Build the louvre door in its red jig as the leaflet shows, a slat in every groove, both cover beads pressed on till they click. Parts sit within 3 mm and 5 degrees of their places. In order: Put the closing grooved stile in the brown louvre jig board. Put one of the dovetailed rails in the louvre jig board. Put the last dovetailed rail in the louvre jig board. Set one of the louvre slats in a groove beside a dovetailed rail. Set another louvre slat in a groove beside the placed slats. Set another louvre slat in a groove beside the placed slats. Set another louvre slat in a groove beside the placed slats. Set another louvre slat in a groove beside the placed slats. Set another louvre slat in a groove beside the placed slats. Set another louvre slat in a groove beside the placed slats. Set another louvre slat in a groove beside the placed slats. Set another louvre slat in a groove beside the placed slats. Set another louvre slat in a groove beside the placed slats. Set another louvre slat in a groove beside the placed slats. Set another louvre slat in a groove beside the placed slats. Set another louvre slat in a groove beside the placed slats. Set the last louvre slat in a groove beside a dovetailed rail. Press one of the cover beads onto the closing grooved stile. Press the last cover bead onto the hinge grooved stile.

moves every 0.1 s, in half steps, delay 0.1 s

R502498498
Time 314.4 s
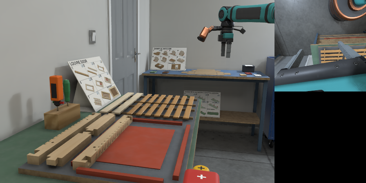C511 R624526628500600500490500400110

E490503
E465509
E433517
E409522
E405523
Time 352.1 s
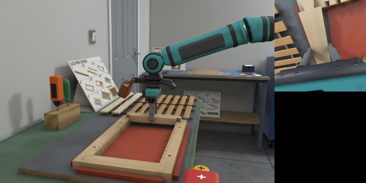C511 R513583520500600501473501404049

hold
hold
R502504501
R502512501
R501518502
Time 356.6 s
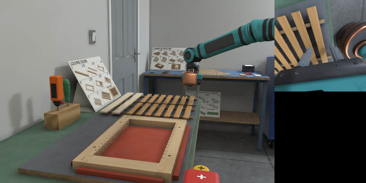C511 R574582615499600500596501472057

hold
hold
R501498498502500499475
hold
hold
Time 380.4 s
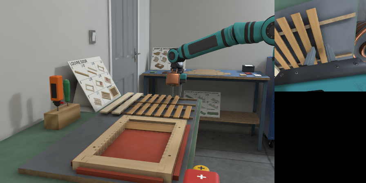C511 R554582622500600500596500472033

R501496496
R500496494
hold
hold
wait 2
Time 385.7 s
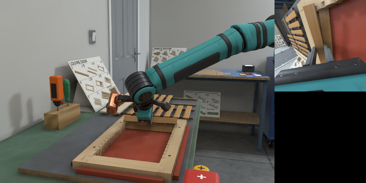C511 R508581504519570568484571431025

hold
hold
hold
R503498503
R503498505
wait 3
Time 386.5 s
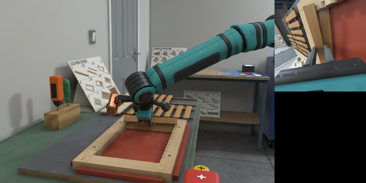C511 R508581504519570568484571431025

hold
R499502496498502500500
R498506492497502503500
R497510488
R499508488
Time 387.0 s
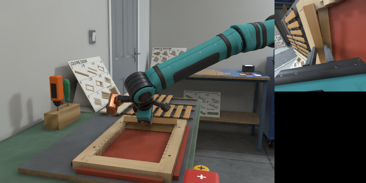C511 R508581504520571568483570431025

R498506492498500500500
R497502497498500500500
R496502499499502502500
R497504497501504504500
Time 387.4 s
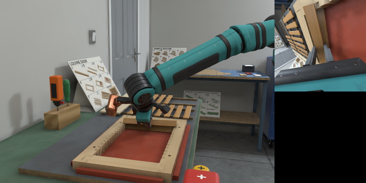C511 R508583502519572567483569430025

R498508492501504504500
R498512486
R498514486501502502500
R498514486
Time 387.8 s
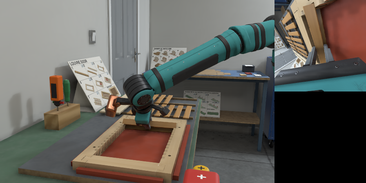C511 R507584501519572567480569431025

hold
hold
hold
hold
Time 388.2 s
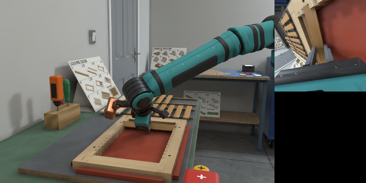C511 R507586499519572567480570431025

R502498501500500500510
R502498501500500500508
hold
hold
R502494499
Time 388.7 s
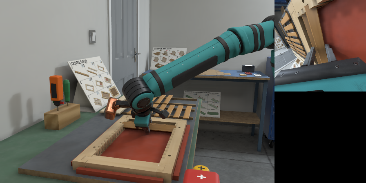C511 R507586499520572567480570431033

R499476488
R497456484498498501500
R502442508493488498500
R512440547488478495500
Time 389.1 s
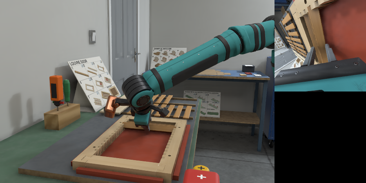C511 R506583498519572567480569431033

R525454591483466492500
R532474620479460490500
R537488636478456488500
R540498641477454488500
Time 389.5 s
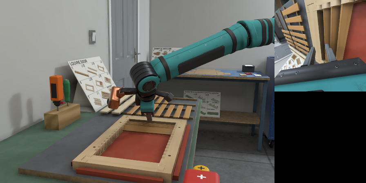C511 R509576510512577563495564423033

R541500643478452488500
R542500643477452489500
R542498643477452489500
R541500641478454489500
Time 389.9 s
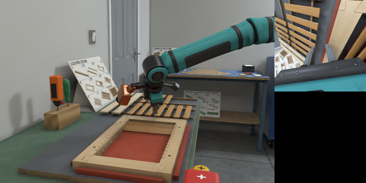C511 R516577534502585553522552417033

R542500640478454488500
R542500642477454488500
R543498641477454488500
R543498642477454488500
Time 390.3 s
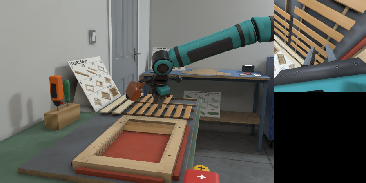C511 R521577553497590543542541419033

R544500640476452489500
R545500639479452489500
R545500641478452489500
R545498640479454488500
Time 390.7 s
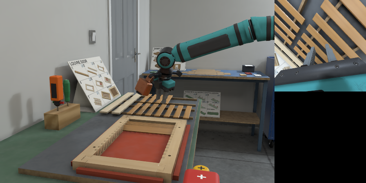C511 R528578577493596529566526430033

R546498640478454488500
R546498640476454486500
R547500641478454487500
R548498639478454487500
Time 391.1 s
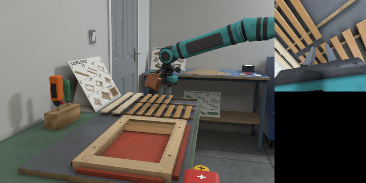C511 R534578595493598517581515443033

R545504635478454488500
R544508629479456487500
R537520606483464488500
R529526579488474492500
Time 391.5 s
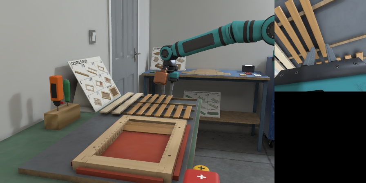C511 R541579618498600503594503465033

R519522546493484494500
hold
R505504509
hold
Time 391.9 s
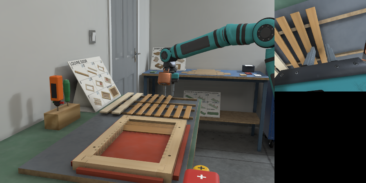C511 R543582624500600499596500472033

R502500499500500500500
R501498498
R501500498
R499510498
R499522498501500502500
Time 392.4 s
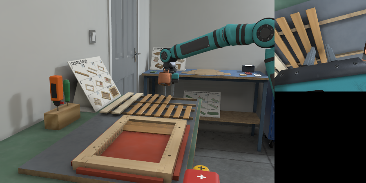C511 R543582624500600499596500472033

R499532498
R501534498
R501524498
hold
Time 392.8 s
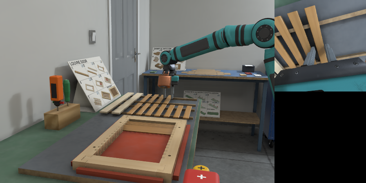C511 R543587624500600499596500472033

hold
hold
R501498498
hold
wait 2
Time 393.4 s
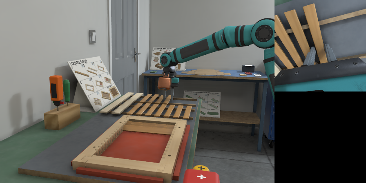C511 R543589624500600499596500472033

R501496496
hold
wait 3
R501498498500500500467
hold
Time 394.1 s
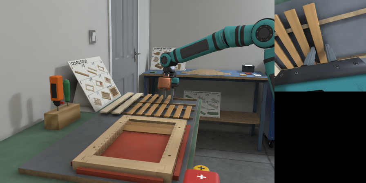C511 R543589624500600499596500472033

hold
hold
R501484496
R500460494
R495444474505508503500
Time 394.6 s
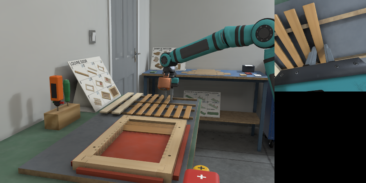C511 R543588624500600499596500472025

R483440441512520505500
R472454406517530509500
R465468381521538512500
R462484369522542513500
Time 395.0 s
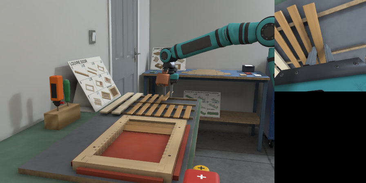C511 R541581617498600504594503465025

R459490365523544514500
R459492364523544515500
R460492362524544514500
R460492361523544514500
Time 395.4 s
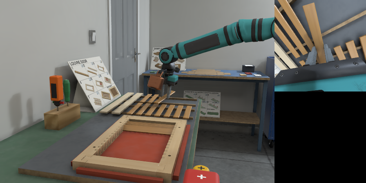C511 R535579598495598517583514446025

R461494362523544515500
R460494362523544515500
R461494362523544514500
R462492362523544514500
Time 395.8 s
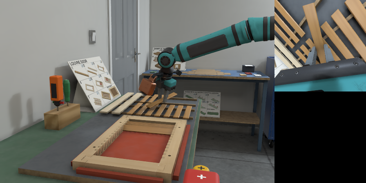C511 R528579578494595531567527431025

R462492361524544513500
R463492362525544514500
R462492362524546514500
R463494362524546515500
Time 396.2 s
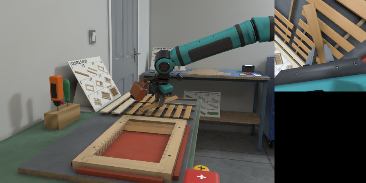C511 R522578554497589545544542421025

R463494362524546515500
R464494363523544513500
R465492362523544513500
R466492362523544513500
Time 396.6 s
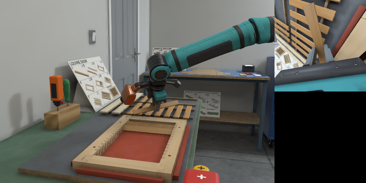C511 R516577534503583556522554419025

R466492362523546514500
R467496362524546512500
R467500368523544512500
R473512383520538510500
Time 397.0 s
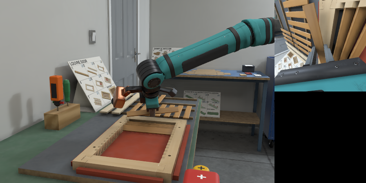C511 R511576515510577563501564423025

R479524409516530507500
R487528439511520505500
hold
hold
